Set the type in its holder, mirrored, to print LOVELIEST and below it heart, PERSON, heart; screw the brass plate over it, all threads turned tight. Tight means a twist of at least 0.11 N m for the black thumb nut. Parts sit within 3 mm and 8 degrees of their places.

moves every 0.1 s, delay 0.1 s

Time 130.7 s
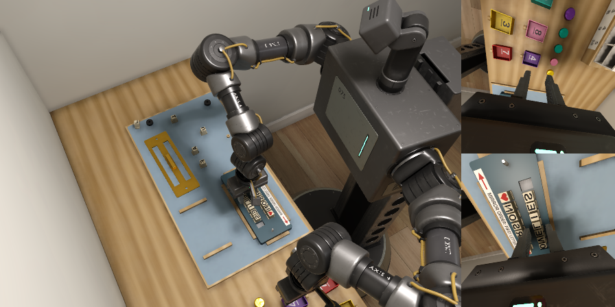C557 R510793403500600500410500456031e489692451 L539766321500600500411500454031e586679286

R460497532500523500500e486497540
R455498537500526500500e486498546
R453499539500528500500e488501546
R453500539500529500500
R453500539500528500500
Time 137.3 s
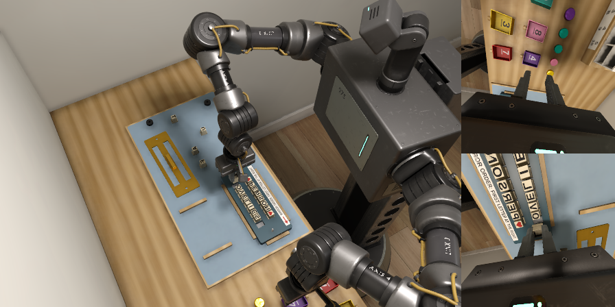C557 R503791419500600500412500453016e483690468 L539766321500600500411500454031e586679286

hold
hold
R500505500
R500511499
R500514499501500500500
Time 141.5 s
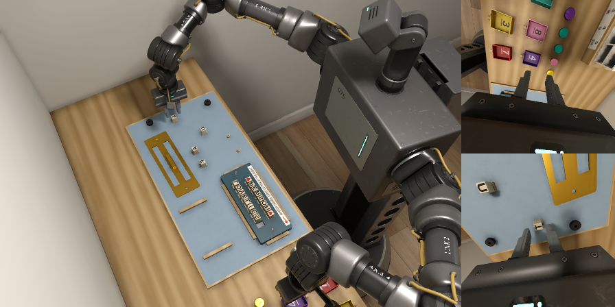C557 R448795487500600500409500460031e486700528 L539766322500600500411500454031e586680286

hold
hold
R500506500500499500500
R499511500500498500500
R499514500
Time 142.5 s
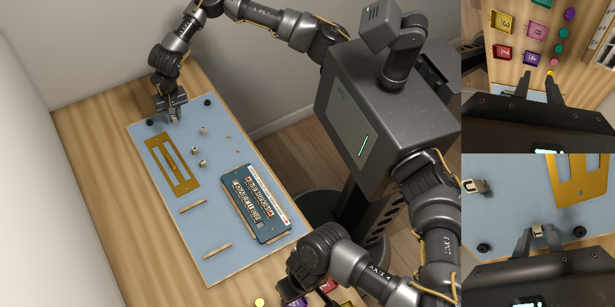C557 R448802487500600500409500458031e485704527 L539766322500600500411500454031e586680286

R501500500
hold
R500500500500500500469
hold
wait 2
R500498500
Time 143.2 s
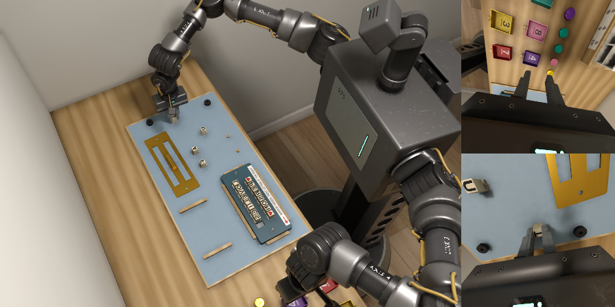C557 R448802487500600500409500458016e485704527 L539766322500600500411500454031e586680286

R500491500
R500483499
R501477499500501501500
R503475497500503500500
R508481490500509500500
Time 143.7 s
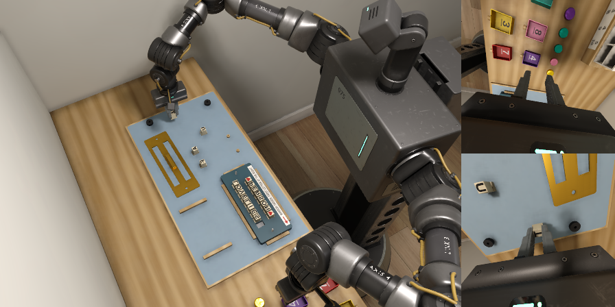C557 R448794487499600500409499459016e486700528 L539766322500600500411500454031e586680286

R515489480500517500500
R524495467500527500500
R531497458500536499500e492498478
R535498452500541499500
R536498450500543500500
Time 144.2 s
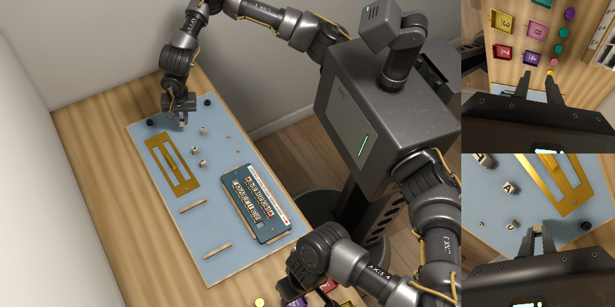C557 R459789471500600500400500504016e485697523 L539766322500600500411500454031e586679286

R537498449500544500500e490499463
R537499450499545500500e493491456
R537499450499544500500e494494455
R538499450500545500500e495499451
R537500450500544499500e497501450
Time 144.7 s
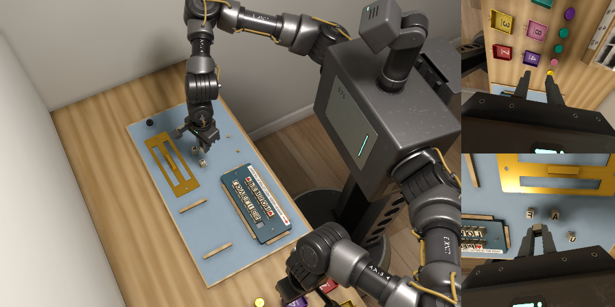C557 R479789443499600500435499576016e480696502 L539766322500600500411500454031e586679286

R536500450499544499500e503494445
R537500450499545500500e507494443
R537500451500544500500e509501444
R538501450500544500500e511507444
R536501450500544500500e516502444
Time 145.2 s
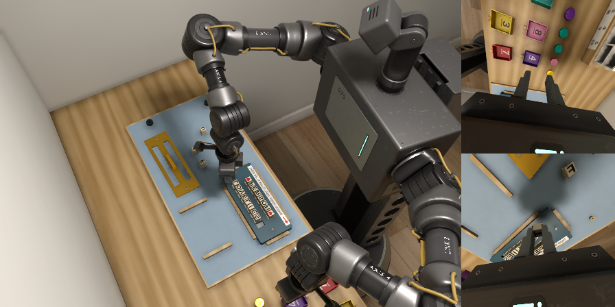C557 R499789416500600501510499599016e481695472 L539766322500600500411500454031e586680286

R536502450499544500500e522498444
R536502450499544500500e524503447
R533502456499540500500e522510455
R529503462499534500500e521510462
R519504474500524500500e518504472
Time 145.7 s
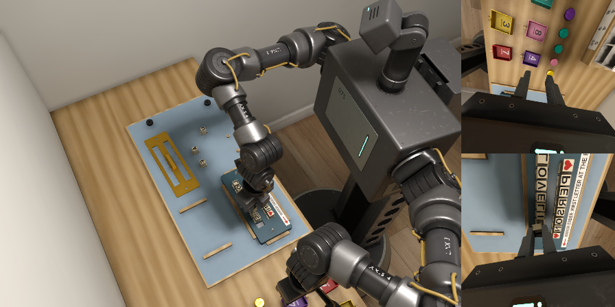C557 R516790392500600500573500568016e492697443 L539766321500600500411500454031e586680286

R512504484500515500500e514497482
R505502492499507500500e507496492
Re501499499
R500500501
hold
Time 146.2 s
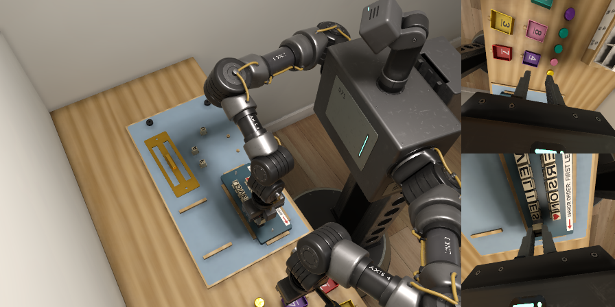C557 R521791384500600500588500548016e498697434 L539766322500600500411500454031e586679286

R500501501
R500505501
R500510501
R500513501
R499513500
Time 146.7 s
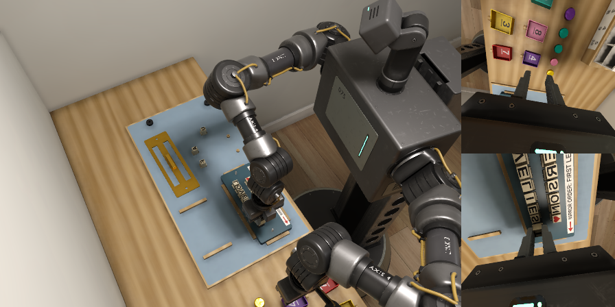C557 R522794384500600500588500548016e497699434 L539766322500600500411500454031e586679286

R500511500
R500509500500501500500
R500506500
R500505500
hold
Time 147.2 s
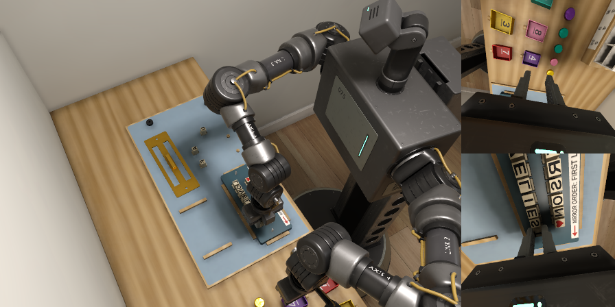C557 R521799384500600500588500547016e497703433 L539766322500600500411500454031e586679286

hold
R500501501500500500515
hold
hold
hold
R500499500
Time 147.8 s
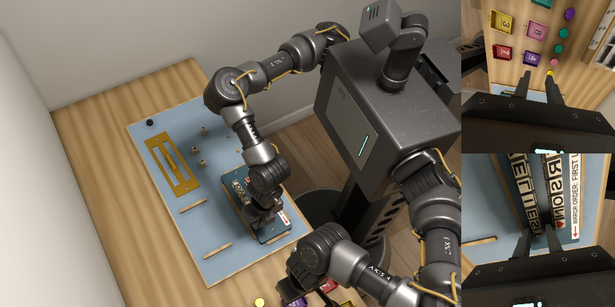C557 R521800384500600500588500547031e497704433 L539766322500600500411500454031e586680286

R500494500
R500488500
R500485501500499500500
R497484502500498500500
R490485508500494500500e496484511
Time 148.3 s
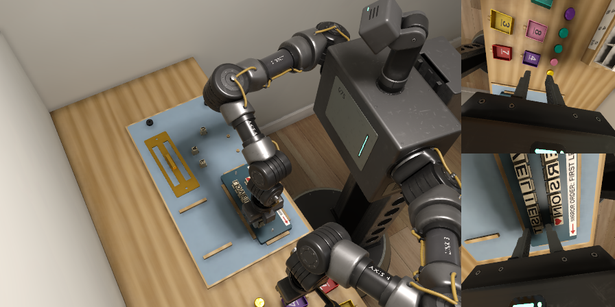C557 R521797384500600500588500547031e497701434 L539766322500600500411500454031e586679286

R482488515500489500500e491484518
R470491524500482500500e485486528
R462494530500476499500e482488535
R456494534500473500500
R455494536500472500500
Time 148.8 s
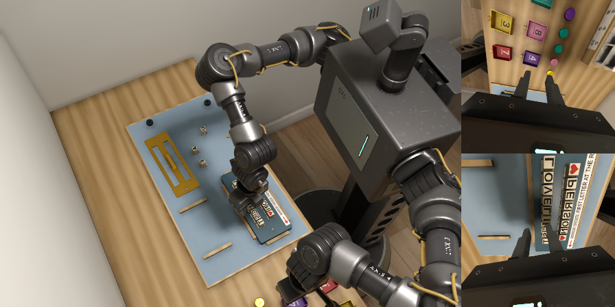C557 R509790394500600500572500569031e491693446 L539766321500600500411500454031e586680286

R454494537501471500500
R454495536500471500500
R454496536500471500500e492489537
R454497536500471500500
R454497536500470501500
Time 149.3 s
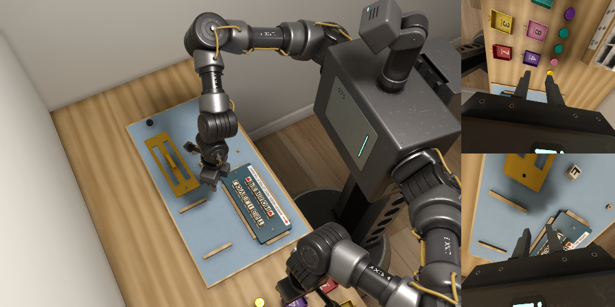C557 R485787414501600500528500596031e484688468 L539766322500600500411500454031e586680286

R455497536500471501500
R454497536500471500500e494504529
R455498535500471500500e493511528
R459500533500474501500e494512523
R466501528500478501500e496510518
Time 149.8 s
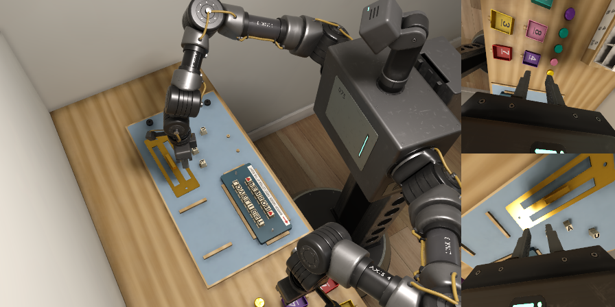C557 R460786433500600500473500596031e481688485 L539766322500600500411500454031e586680286

R475503520501484500500e497509510
R485504511501490500500
R493503504500495501500
hold
hold
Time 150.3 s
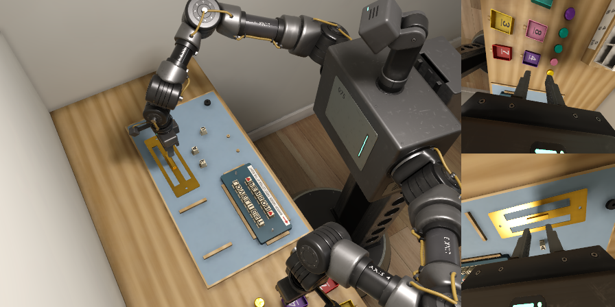C557 R448787443500600500450500586031e480692490 L539766322500600500411500454031e586679286

hold
R500506500500500500540
R500513500500500500540e496514499
R500519500500500500540e495520500
R499521500500500500535e496518500
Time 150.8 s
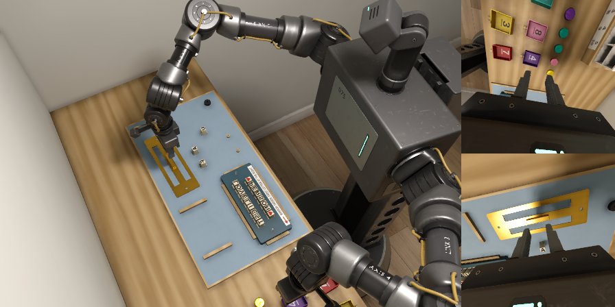C557 R448790443500600500449500586038e479694490 L539766322500600500411500454031e586679286

R500522500
R501520500
R500517500
R500513500
R500510500
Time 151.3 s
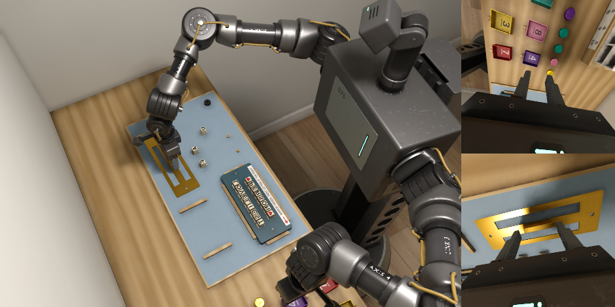C557 R448801443500600500449500586073e478703489 L539766322500600500411500454031e586679286

R500506500
hold
hold
R500500500
hold
R500500500500500500460
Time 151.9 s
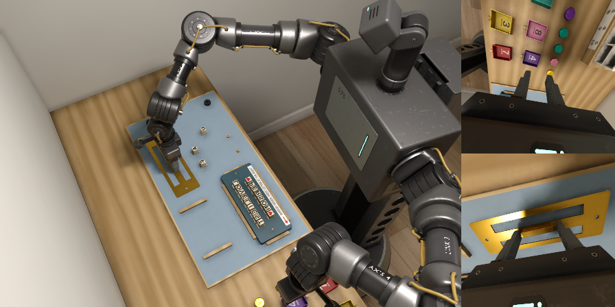C557 R448804443500600500449500586073e477705489 L539766322500600500411500454031e586679286

R500500500500500500460
R501500500500500500460
R500500501500500500460
R500498500500500500490
R500491500500500500490
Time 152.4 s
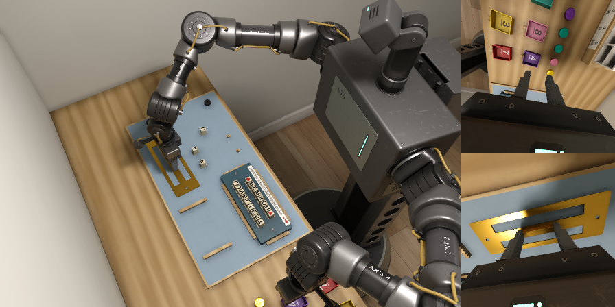C557 R448804443500600500449500586060e477705489 L539766322500600500411500454031e586679286

R500482500500500500490
R501474500
R501471500
R501476499
R503484498
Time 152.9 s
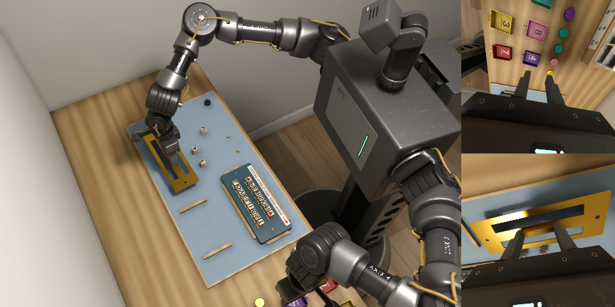C557 R448795443500600500449500586060e478699490 L539766322500600500411500454031e586679286

R509490495
R517494491
R528496485500501500500
R537497480
R542498477
